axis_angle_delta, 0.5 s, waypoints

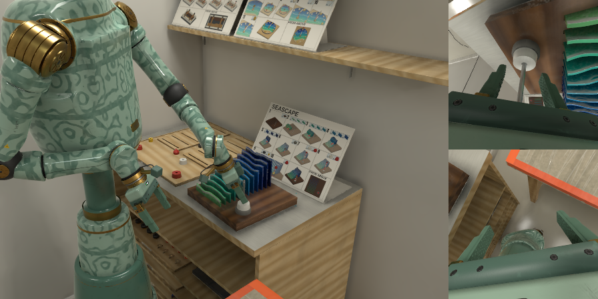R 249 -142 1034, 49 -1 -87, -1 -100 0, 110. L 463 103 980, 44 12 -89, -27 96 -1, 58. Base. Camera 578 -1115 1707, -13 90 -41, 99 15 1

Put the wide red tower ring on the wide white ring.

right position: 0.0 0.0 0.0; rotation: -0.96 -0.25 -0.12 0.1
left position: -7.9 2.5 4.4; rotation: 0.05 0.00 1.00 6.0
base: 0.0 0.0 0.0
